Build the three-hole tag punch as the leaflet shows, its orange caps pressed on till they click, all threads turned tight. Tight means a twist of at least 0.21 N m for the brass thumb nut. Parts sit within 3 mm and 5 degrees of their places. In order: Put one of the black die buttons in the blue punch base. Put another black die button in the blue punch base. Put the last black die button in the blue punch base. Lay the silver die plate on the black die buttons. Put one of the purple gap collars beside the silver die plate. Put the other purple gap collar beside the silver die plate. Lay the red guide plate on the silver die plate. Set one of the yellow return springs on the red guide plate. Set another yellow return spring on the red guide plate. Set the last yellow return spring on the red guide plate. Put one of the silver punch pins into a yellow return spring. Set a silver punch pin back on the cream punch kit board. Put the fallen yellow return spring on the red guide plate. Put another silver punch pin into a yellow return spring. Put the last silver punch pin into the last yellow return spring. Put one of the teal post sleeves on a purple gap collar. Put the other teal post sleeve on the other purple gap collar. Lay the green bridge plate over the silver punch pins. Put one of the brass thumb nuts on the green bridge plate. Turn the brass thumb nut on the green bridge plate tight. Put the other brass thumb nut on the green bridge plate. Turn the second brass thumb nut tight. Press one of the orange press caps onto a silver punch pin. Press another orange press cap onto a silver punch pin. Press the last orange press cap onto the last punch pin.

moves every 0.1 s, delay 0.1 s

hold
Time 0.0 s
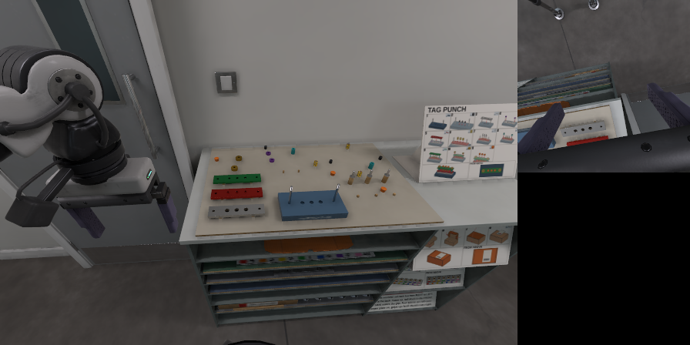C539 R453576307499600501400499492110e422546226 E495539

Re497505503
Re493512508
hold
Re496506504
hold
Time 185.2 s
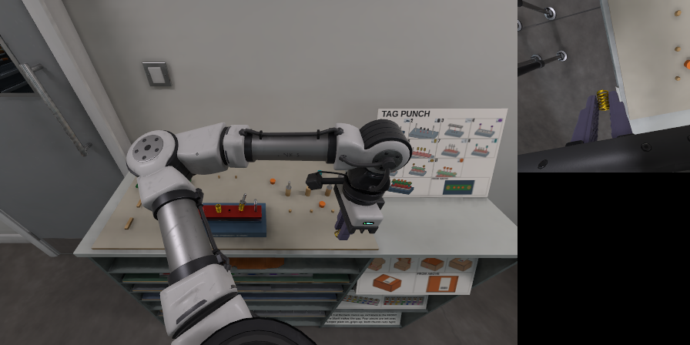C542 R550607318500600500501500600015e460563326 E500542

B541541500
B539539500
B536536500
B532532500
B528528500
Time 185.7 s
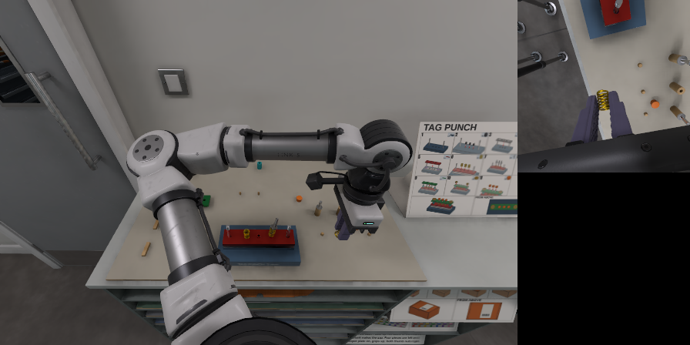C542 R550607318500600500501500600015e461563326 E500542

B523523500
B518518500
B512512500
B506506500
hold
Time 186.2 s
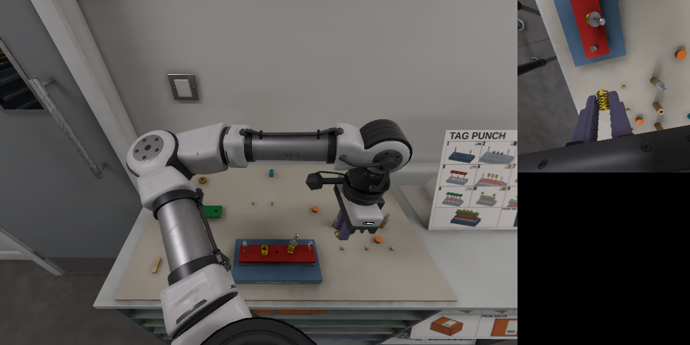C542 R550607318500600500501500600015e461563326 E500542

hold
hold
hold
R500494500
R500488501
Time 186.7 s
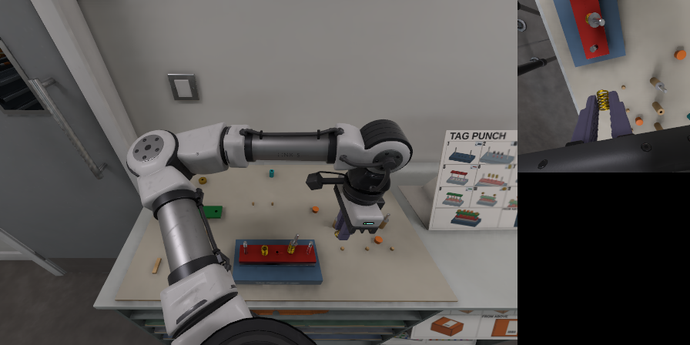C542 R550606318500600500501500600015e461562326 E500542

R498484504500500498500
R496486508500500495500
R493495515500500491500
R491507521500500487500
R489519527500500484500
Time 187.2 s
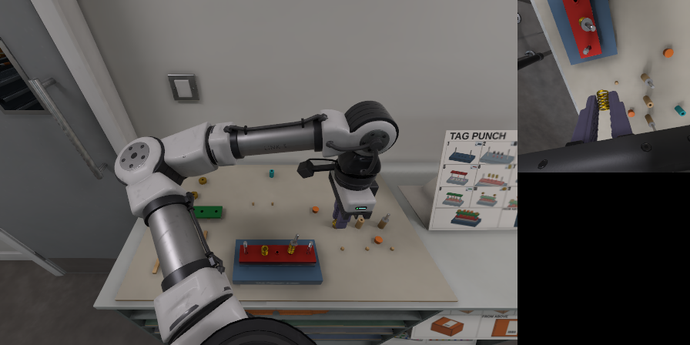C542 R547602324512599500501500600015e452569322 E500542

R487528530500500482500e461553475
R486531531500500481500
R486531531500500480500
R487530531500499480500
R487530531501499481500
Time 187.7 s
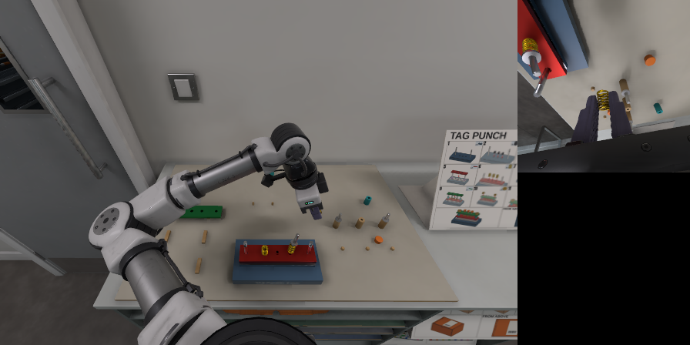C542 R540618341545589499501501600015e436600307 E500542

R487529529501500483500
R488528525500500485500e498541473
R492525519500499489500e500529479
R495520512500499493500
R497513506
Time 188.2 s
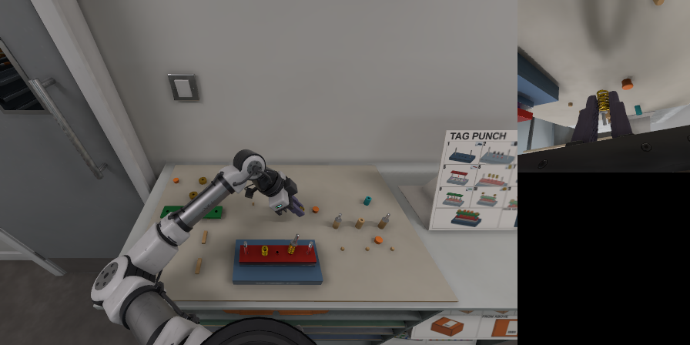C542 R534632353565576499501500600015e435620294 E500542

R499508502500500499500
hold
R500501500
hold
hold
Re496492501
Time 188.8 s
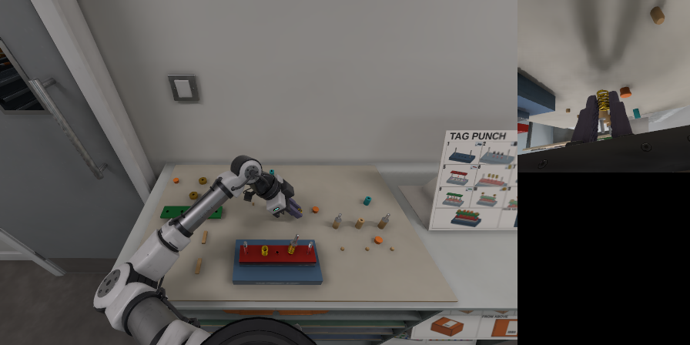C542 R534634353566575499501500600015e435622293 E500542

Re489479501
Re485467502
Re485463502
R499500500e487464501
Re489464501
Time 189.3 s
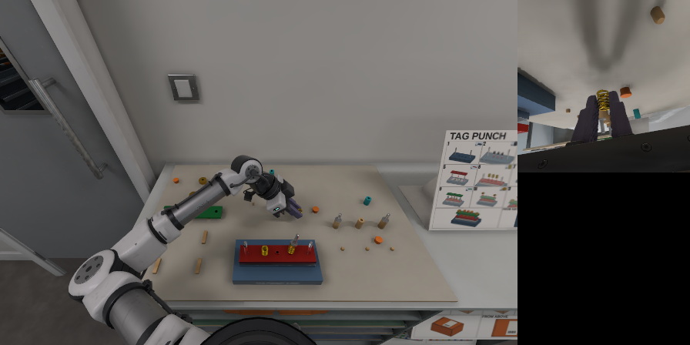C542 R534634353566575499501500600015e429606294 E500542

Re491462502
Re493463502
hold
Re499492500
hold
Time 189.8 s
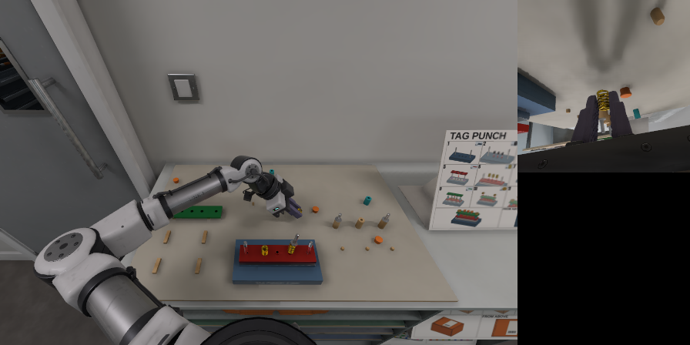C542 R534634353566575500501500600015e426593295 E500542

hold
hold
hold
R500502500
R500504500
R500505500
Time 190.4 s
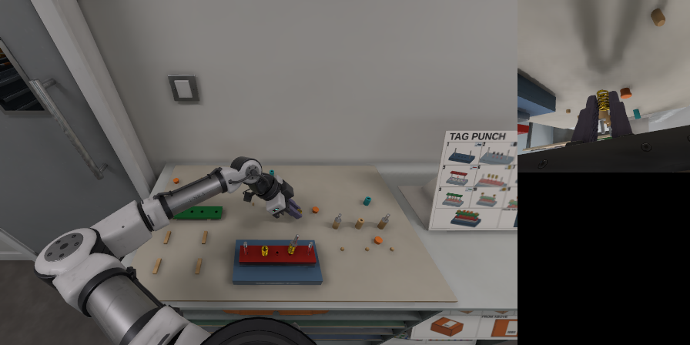C542 R534635353566575500501500600015e426593295 E500542

R500504500
R500504500
R500504500
R500505500
R500505500
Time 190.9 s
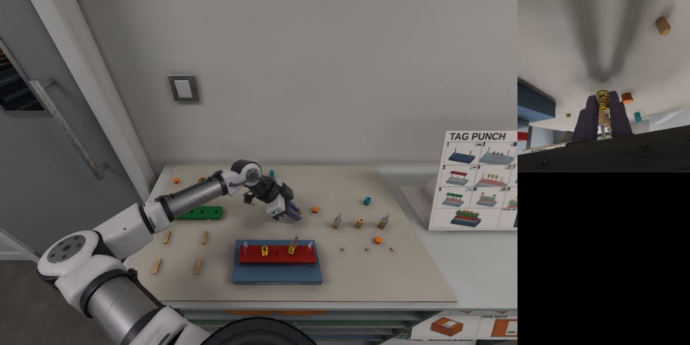C542 R534638353566575500501500600015e426595295 E500542

R500504500
R500503500
R500502499
R500502499
R500502500
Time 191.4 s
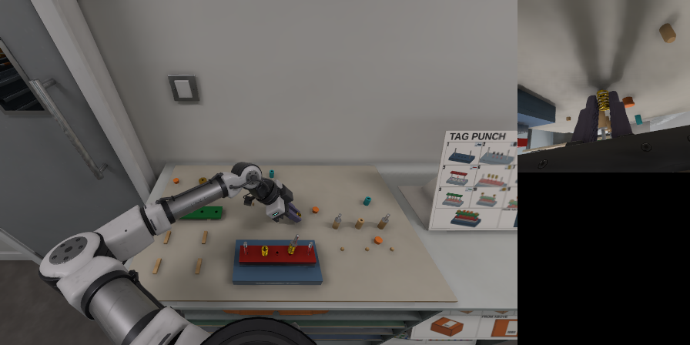C542 R534639353566575500501500600015e426595294 E500542

R500503500
R500503500e500498501
R500502500
R500502500
R500500500
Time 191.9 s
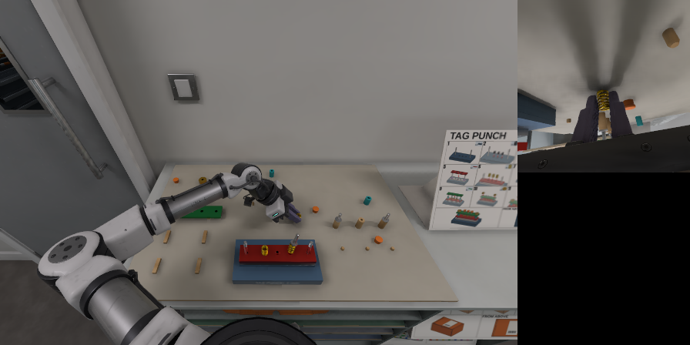C542 R534640353566575500501500600015e426595294 E500542

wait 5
R500500500500500500521
hold
hold
hold
hold
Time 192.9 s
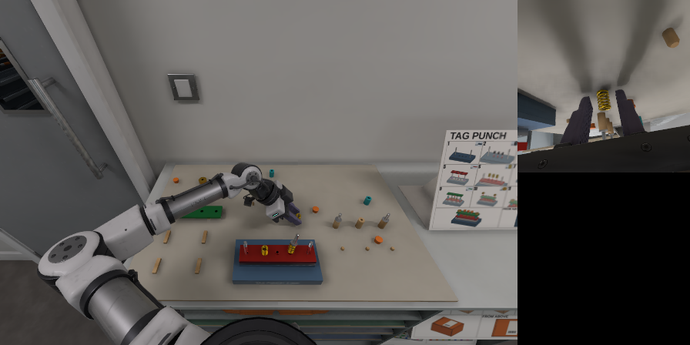C542 R534640353566575500501500600036e426595294 E500542

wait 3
R500495500
R500489500500500501500
R500485500500500504500
R500484500500500506500
R500486500500500510500
